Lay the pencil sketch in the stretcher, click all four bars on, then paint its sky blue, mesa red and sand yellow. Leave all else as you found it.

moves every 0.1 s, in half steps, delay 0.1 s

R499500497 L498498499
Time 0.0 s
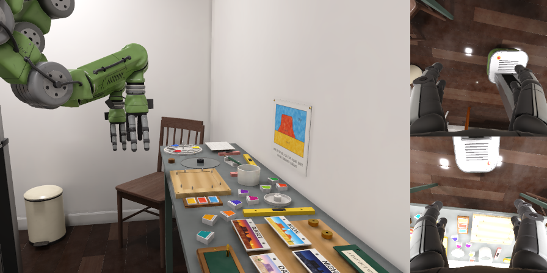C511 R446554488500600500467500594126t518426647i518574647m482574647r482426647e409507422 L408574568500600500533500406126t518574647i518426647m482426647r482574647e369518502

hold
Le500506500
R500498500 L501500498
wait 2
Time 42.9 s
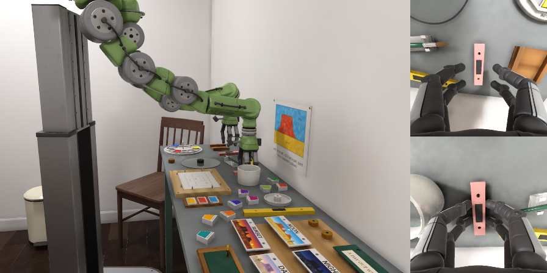C511 R543599557500600500480500598019t519483647i518518647m482518647r482483647e477515523 L530586634500600500469500595050t518533647i518468646m482467647r482533646e458532607

hold
Rt500542467i500444447m500444448r500555447
Ri500443447r500554449
Rt500541469
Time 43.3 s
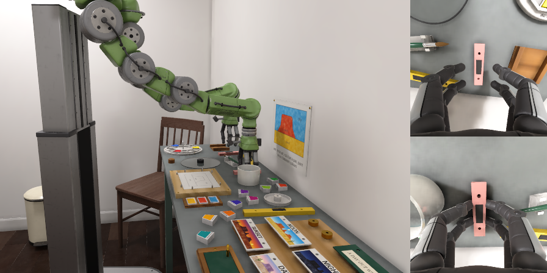C511 R544599557500600500480500598016t519485645i518518646m482517645r482485645e477515523 L530586634500600500469500595050t518533647i518468646m482467647r482533646e458532607

hold
R497484497
R495460496
R486438486
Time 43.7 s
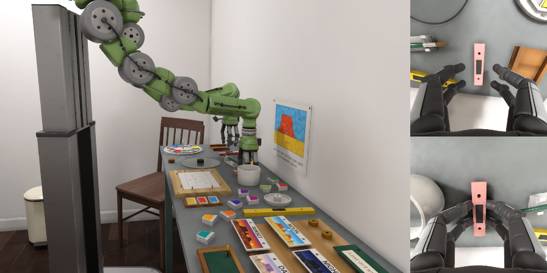C511 R544598557500600500480500598016t519485645i518518646m482517645r482485645e477515523 L530586634500600500469500595050t518533647i518468646m482467647r482533646e458532607

R473422469
R457424450
R443438434
R433462422
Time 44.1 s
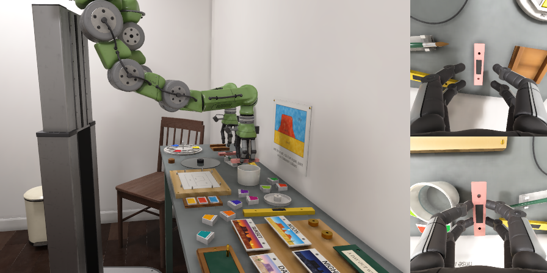C511 R539584552500600501480500598016t519485645i518518646m482517645r482485645e469519517 L530586634500600500469500595050t518533647i518468646m482467647r482533646e458532607

R431484417
R429498416
R427502415
R428500413
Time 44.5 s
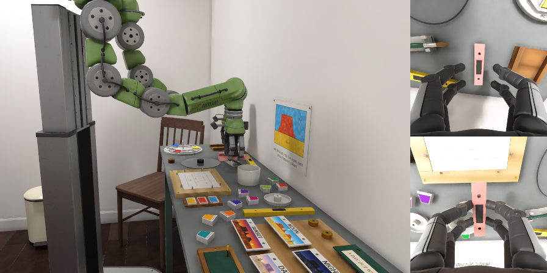C511 R525579535501600501480499598016t519485645i518518646m482517645r482485645e453525506 L530586634500600500469500595050t518533647i518468646m482467647r482533646e458532607

R428500413497500501500
R427504415e423502465 Le502502501
R429506416
R435518422
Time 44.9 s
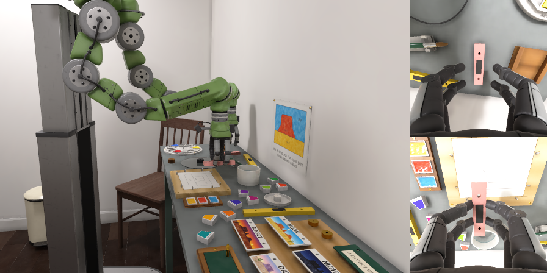C511 R511579518501600500480500598016t519485645i518518646m482517645r482485645e437528498 L530586634500600500469500595050t518533647i518468646m482467647r482533646e458532607

R445534435
R457546450
R470546465
R484534481
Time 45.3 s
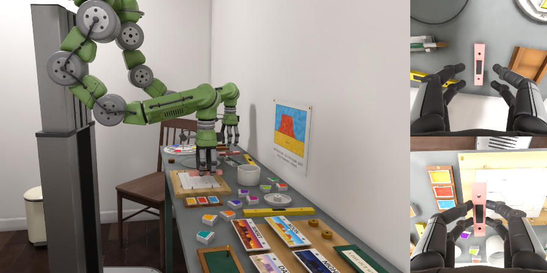C511 R500585504500600500480500598016t519485645i518518646m482517645r482485645e423530493 L530586633500600500469500595050t518533647i518468646m482467647r482533646e458532607

R492516493
hold
Rt499541470i500443446m500444447r500554450
hold
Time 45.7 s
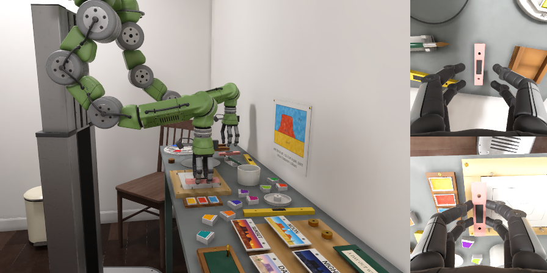C511 R498589502500600500480500598016t519485645i518518646m482517645r482485645e421531493 L530586633500600500469500595050t518533647i518468646m482467647r482533646e458532607

hold
hold
hold
R500500500
hold
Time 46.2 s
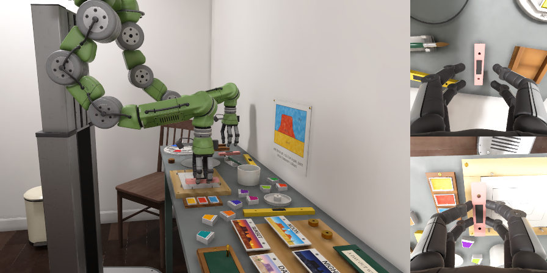C511 R498589502500600500480500598016t518485645i518517646m482517645r482485645e421531493 L530586633500600500469500595050t518533647i518468646m482467647r482533646e458532607

hold
hold
L498516499t500495500i500505500m500505500r500495500
R499502497 L498534499
R499506497500502500500 L498542499t500495500m500505500r500495500
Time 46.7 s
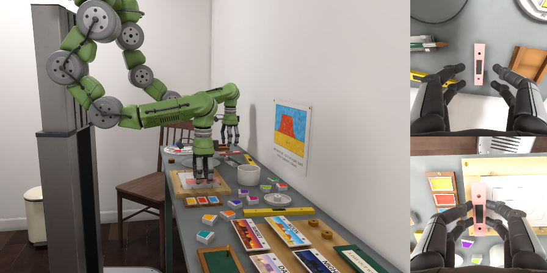C511 R498589502500600500480500598016t518485645i518517646m482517645r482485645e421531493 L530587634500600500469500595048t518532647i518468646m482468647r482532646e458533607

R498510499 L500540500t500494500i500505500m500505500r500495500
R496514499 L498534499t500494500i500505500m500505500r500495500
R496518499 L498528499t500494500m500505500r500495500
R498522499 L498514499t500494500i500504500m500505500r500495500
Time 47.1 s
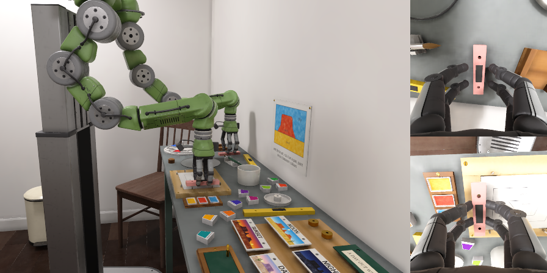C511 R498591502500600499481500598016t518485645i518517646m482517645r482485645e421532493 L530596634500600500469500595034t518525647i518474646m482474647r482526646e458534607

R498524499 L498504499t500495500i500504500m500505500r500495500
R498524499 Lt500495500i500504500m500505500r500495500
R496524499 Lt500494500i500504500m500505500r500495500
R496524499t500542469i500444449m500444450r500554449 Lt500494500i500504500m500505500r500495500
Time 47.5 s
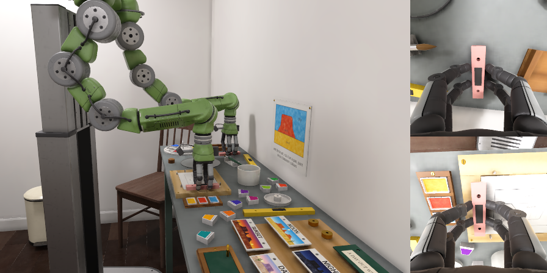C511 R498595502500600500481500598016t518485645i518517645m482517645r482485645e421533493 L530598634500600500469500595023t518518647i518479646m482480647r482520646e458534607

Lt500500499i500499500m500501500r500495500
R497514497 Lt500482491i500527488m500527488r500475488
R497506497 Lt500465477i500549467m500548466r500454467
R497500497 Lt500455464i500558446m500558444r500444446
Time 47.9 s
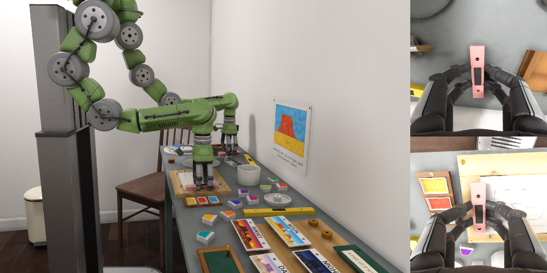C511 R498595502501600500481500598016t518485644i518517645m482517645r482485645e421534493 L530598634500600500469500595020t518516646i518480646m482481647r482517647e458534607

R497494497 Lt500456466i500557448m500557446r500446448
Lt500457467r500446450
R498494499 Lt500458468r500447451
hold
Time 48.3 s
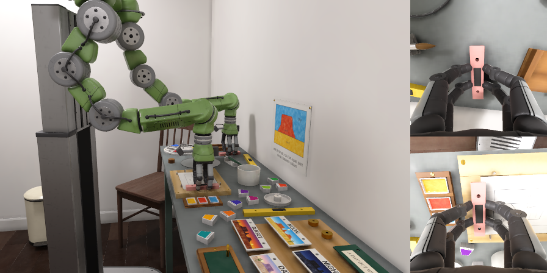C511 R498595502500600500481500598016t518485644i518517645m482517645r482485645e421533493 L531599634500600500469500595016t519513645i518481645m482482646r482515645e458534607

hold
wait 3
L497498501
hold
hold
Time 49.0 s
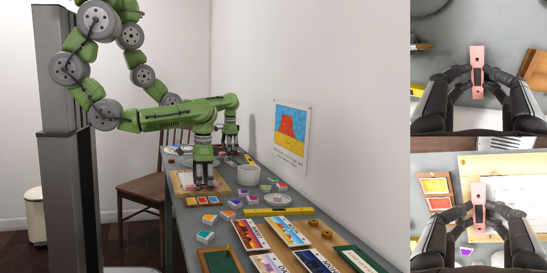C511 R498595502500600500481500598016t518485644i518517645m482517645r482485645e421533493 L530598634500600500469500595016t519513645i518481645m482482646r482515645e458534607

hold
R498498499
hold
hold
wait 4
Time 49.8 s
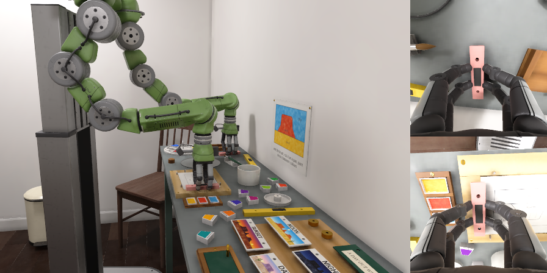C511 R498595502500600500481500598016t518485644i518517645m482517645r482485645e421533493 L530598634500600500469500595016t519513645i518481645m482482646r482515645e458534607

hold
R498496499t500532480i500454469m500455469r500545468 L497474497
R499494497t500510496i500484494m500484494r500516494 L495448492
Rt500499500i500500501m500500501r500500501 L486424475
R499490497t500499500i500501500m500501500r500499500 L474420454500502500500
